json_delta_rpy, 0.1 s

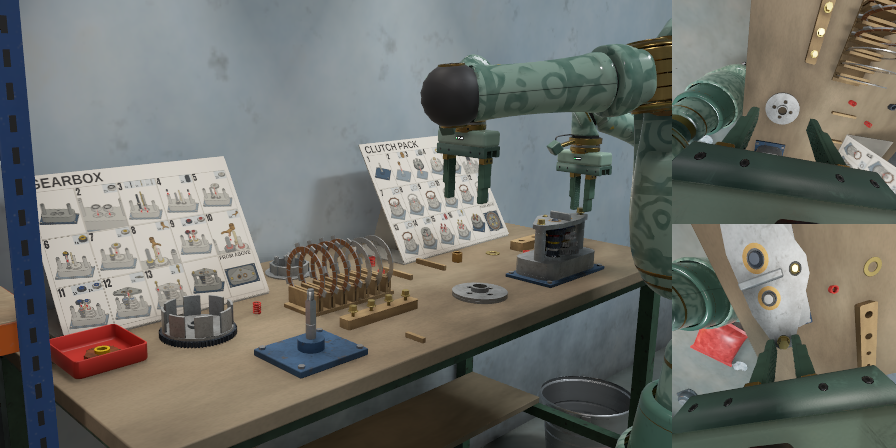R 368 -136 143, -1 1 -100, 100 -9 -1, 22. L 377 267 217, 1 0 -100, 100 -2 1, 67. Base. Camera -477 1364 466, 72 -65 -22, -67 -74 0

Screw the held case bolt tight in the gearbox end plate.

{"right": {"rotation": {"roll": -0.1, "pitch": 0.1, "yaw": 1.3}, "grip": 0.04}}
